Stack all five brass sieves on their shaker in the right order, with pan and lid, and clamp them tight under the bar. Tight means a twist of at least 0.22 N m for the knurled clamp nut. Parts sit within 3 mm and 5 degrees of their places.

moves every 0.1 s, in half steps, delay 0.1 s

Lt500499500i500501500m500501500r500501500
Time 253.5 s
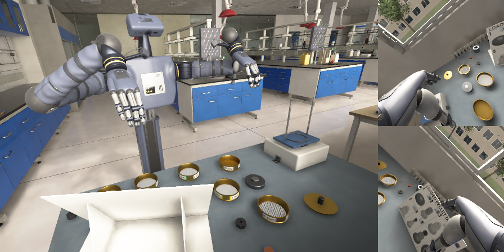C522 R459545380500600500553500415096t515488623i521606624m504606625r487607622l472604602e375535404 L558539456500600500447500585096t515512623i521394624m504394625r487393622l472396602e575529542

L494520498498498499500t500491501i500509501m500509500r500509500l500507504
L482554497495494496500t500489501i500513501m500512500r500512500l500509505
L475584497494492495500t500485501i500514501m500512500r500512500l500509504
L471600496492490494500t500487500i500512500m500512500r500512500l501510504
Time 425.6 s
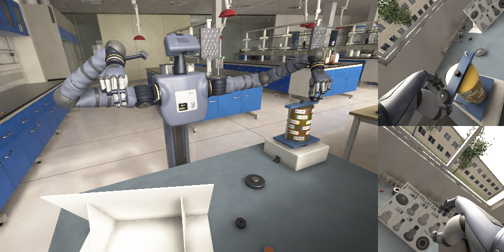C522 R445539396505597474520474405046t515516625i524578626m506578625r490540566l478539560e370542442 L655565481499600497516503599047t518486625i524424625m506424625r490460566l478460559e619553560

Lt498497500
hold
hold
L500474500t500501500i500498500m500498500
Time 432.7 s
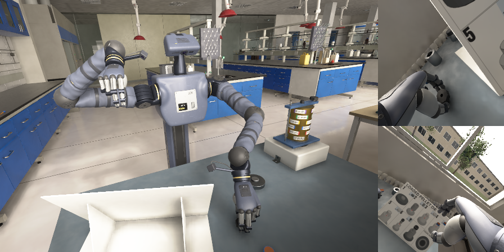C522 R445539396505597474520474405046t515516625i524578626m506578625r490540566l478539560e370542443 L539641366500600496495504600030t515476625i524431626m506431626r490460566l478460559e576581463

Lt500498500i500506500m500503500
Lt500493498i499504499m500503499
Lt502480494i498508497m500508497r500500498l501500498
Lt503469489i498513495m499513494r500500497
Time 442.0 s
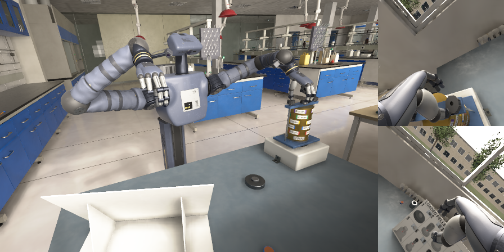C522 R478539392511596476542474413046t515516625i524578626m506578625r490540566l478539560e393542418 L629565461501600498439503579049t511488624i524424625m506425625r490459559l478459554e613526561

L464500465t506491499r500500502l500500503e497478470
L451502486t509497500r500500502l500500502
L454502513t508503501r500500502l500500502
L469502532t505507502
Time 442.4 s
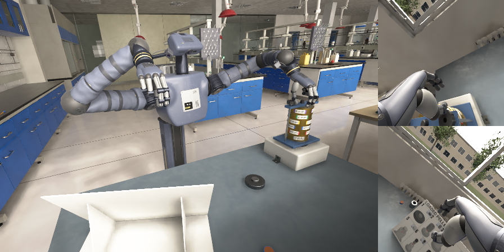C522 R477539391511597476542474413046t515516625i524578626m506578625r490540566l478539560e393542418 L622565455501600498440503580036t516474622i524424625m506424625r490459563l478460558e613523558

L494500540t501506501r500500502
L515502540t498507501l501501501
R503500500 L533502532t494506501r500501501
L544502520t491504501
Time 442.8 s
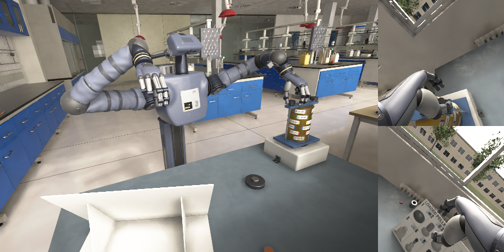C522 R477539391511597476541474413046t515516625i524578626m506578625r490540566l478539560e393542418 L621565463502600497439503579045t524484624i524424625m506424625r490459566l479461559e613527565

L546504496t490498500
R506500500 L539504473t490492500e501490474
L516502455t494489499e499478462
L490500451t498488499
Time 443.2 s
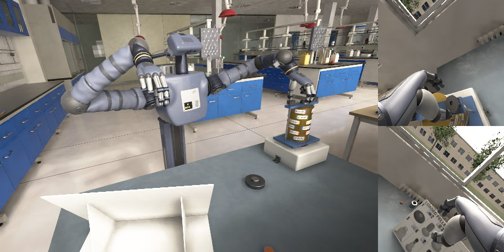C522 R478539392511596476542474413046t515516625i524578626m506578625r490540566l478539560e393542418 L629565462501600498439503579051t511490625i524424625m506424625r490460566l479461560e613525561

R494500498 L467500465t503490500
L452500484t508494500
L454500510t510501501
L466502529t510508502
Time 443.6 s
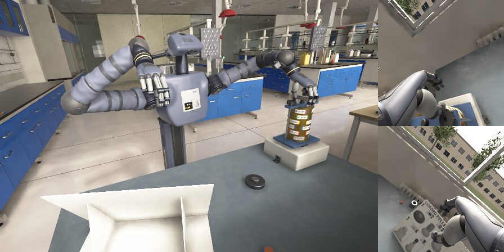C522 R477539391511597476542474413046t515516625i524578626m506578625r490540566l478539560e393542418 L622565455502600497439503579032t510471622i524424625m506424625r490460566l479461560e613523558

L490502542t506512502
L513504543t501514502
R504498504 L533504535t497512501
L547504520t492510501e498508517
